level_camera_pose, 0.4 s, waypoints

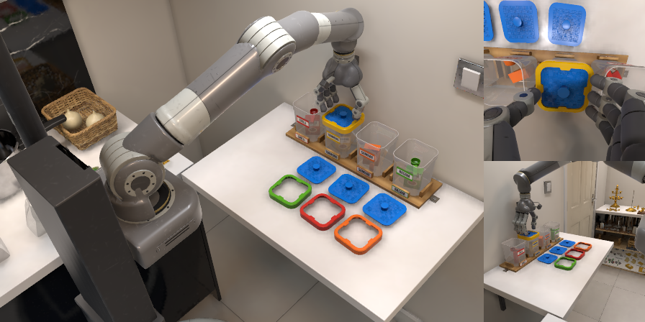R 198 1015 1317, 0 100 0, -69 0 72, 78, tips 0 -52 176, 30 50 179, 0 50 178, -30 51 179. Camera 1193, -8 67 74, 99 11 0
R549754579500600500431500572078t500500500i500500500m500500500r500500500

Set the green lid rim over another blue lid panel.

R549752578500600500429500571098t500487500i500512499m500512500r500512500
